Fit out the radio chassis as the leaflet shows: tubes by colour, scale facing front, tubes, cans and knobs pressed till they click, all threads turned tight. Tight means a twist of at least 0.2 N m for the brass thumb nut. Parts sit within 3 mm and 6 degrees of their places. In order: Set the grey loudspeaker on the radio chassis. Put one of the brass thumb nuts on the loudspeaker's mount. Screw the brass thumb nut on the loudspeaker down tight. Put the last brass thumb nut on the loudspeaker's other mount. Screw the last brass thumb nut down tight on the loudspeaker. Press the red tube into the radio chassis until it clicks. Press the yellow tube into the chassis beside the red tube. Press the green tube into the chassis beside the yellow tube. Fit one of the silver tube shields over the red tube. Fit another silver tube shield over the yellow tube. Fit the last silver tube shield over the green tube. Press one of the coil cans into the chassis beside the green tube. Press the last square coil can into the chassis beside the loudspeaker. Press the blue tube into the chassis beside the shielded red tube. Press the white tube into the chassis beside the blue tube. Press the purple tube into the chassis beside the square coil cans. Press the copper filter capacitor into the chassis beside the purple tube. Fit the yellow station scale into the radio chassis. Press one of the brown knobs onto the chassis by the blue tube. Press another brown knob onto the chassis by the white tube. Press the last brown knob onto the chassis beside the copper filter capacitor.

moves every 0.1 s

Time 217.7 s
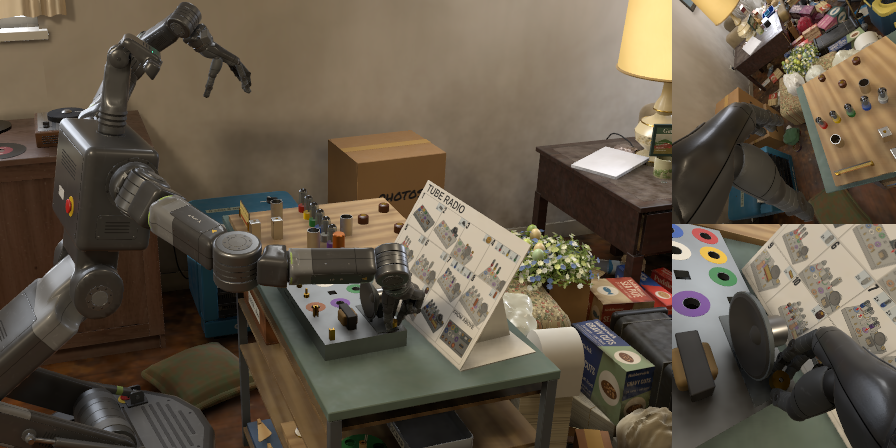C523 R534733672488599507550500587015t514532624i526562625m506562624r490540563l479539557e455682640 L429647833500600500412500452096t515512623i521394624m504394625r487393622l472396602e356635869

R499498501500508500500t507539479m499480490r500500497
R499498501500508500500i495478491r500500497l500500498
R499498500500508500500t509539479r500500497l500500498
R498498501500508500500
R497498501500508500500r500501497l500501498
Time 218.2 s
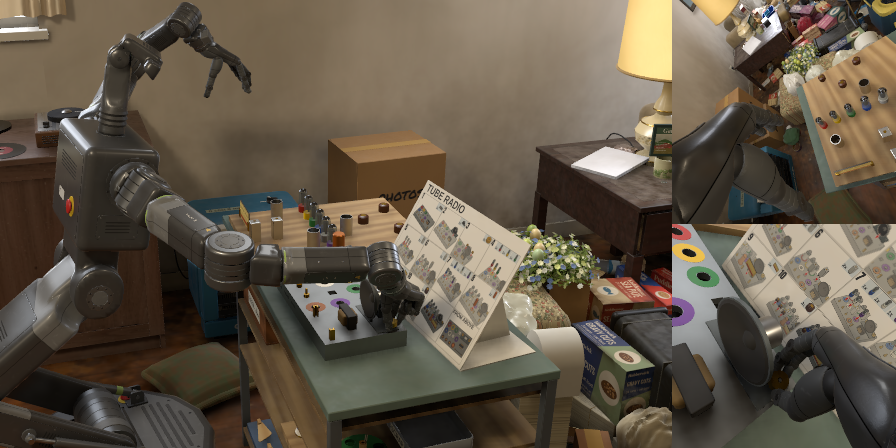C523 R535733672489599509561500579015t513532624i527561625m509562625r490540559l479540553e451680637 L429647833500600500412500452096t515512623i521394624m504394625r487393622l472396602e356635869

R497498501500507500500
R497498501500507500500t511540479m495478489l500501498
R498498501500508500500r499501499l500501499
R498498501501508500500
R497498501501508500500t513540478m494477488r500502499
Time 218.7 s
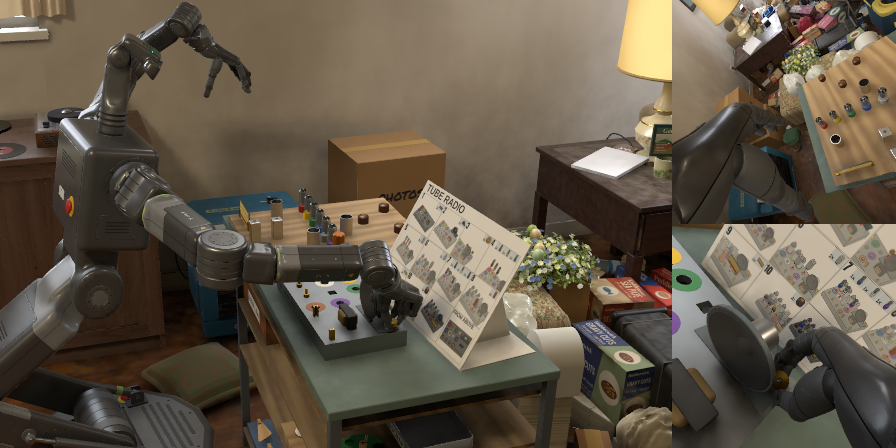C523 R534733672491599511573499568014t511532623i528560625m511563625r490542556l478541551e448678634 L429647833500600500412500452096t515512623i521394624m504394625r487393622l472396602e355635869

R497498501500508500500
R498498501500508500500t516540478r500501499
R498498502500507500500i492477489m502486493
R498497503500508500500i491475489m503489495
R498497503501508500500
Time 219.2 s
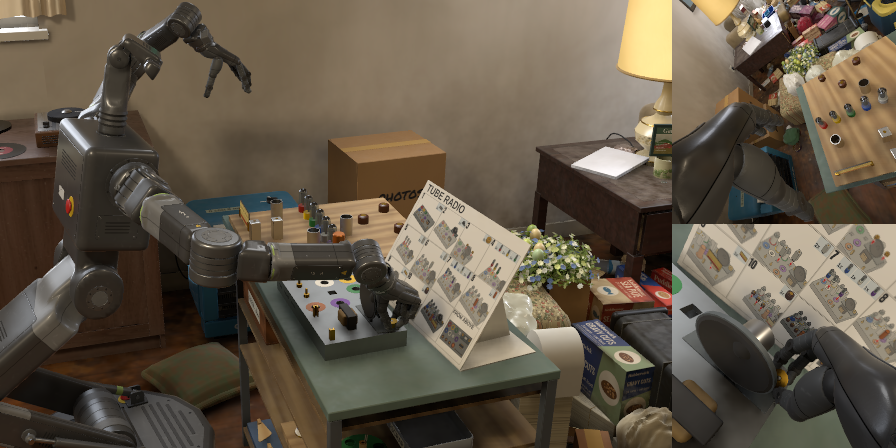C523 R534733671493599511582500557010t512534623i528562626m505556623r490543556l478542551e445675631 L429647833500600500412500452096t515512623i521394624m504394625r487393622l472396602e356635869

R497497504501507500500t515538479i491474488m501488493
R497498504500505500500
hold
hold
R498498501500500500500
